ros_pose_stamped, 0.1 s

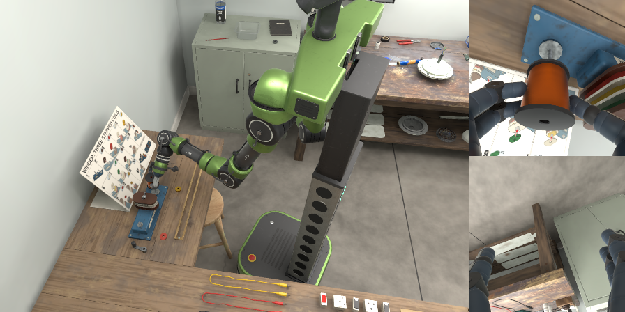R 216 -531 848, 17 -37 -91, 98 12 13, 126, tips 0 -75 146, 12 74 147, -12 74 147. L 610 292 882, 40 26 -88, -59 81 -3, 41, tips 0 29 130, 12 -29 131, -12 -29 131. Base. Camera -203 943 2175, 33 -57 -76, -87 -49 -1
right_pose: {position: {x: 0.2164, y: -0.5307, z: 0.8480}, orientation: {x: 0.659, y: 0.723, z: -0.082, w: 0.190}}
right_gripper: {position: 0.1261}
right_thumb: {thumb_x: 0.0000, thumb_y: -0.0749, thumb_z: 0.1456}
right_index: {index_x: 0.0115, index_y: 0.0737, index_z: 0.1467}
right_middle: {middle_x: -0.0115, middle_y: 0.0737, middle_z: 0.1467}
left_pose: {position: {x: 0.6101, y: 0.2924, z: 0.8819}, orientation: {x: -0.303, y: 0.921, z: 0.064, w: 0.236}}
left_gripper: {position: 0.0413}
left_thumb: {thumb_x: 0.0000, thumb_y: 0.0294, thumb_z: 0.1295}
left_index: {index_x: 0.0115, index_y: -0.0293, index_z: 0.1313}
left_middle: {middle_x: -0.0115, middle_y: -0.0287, middle_z: 0.1309}
base: {forward: 0.0000, left: 0.0000, turn_left: 0.000}

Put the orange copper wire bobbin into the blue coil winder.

right_pose: {position: {x: 0.2162, y: -0.5309, z: 0.8479}, orientation: {x: 0.659, y: 0.723, z: -0.081, w: 0.189}}
right_index: {index_x: 0.0115, index_y: 0.0736, index_z: 0.1468}
right_middle: {middle_x: -0.0115, middle_y: 0.0736, middle_z: 0.1467}
left_pose: {position: {x: 0.6088, y: 0.2923, z: 0.8757}, orientation: {x: -0.303, y: 0.921, z: 0.063, w: 0.236}}
left_gripper: {position: 0.0265}
left_thumb: {thumb_x: 0.0000, thumb_y: 0.0151, thumb_z: 0.1235}
left_index: {index_x: 0.0115, index_y: -0.0143, index_z: 0.1235}
left_middle: {middle_x: -0.0115, middle_y: -0.0164, middle_z: 0.1265}
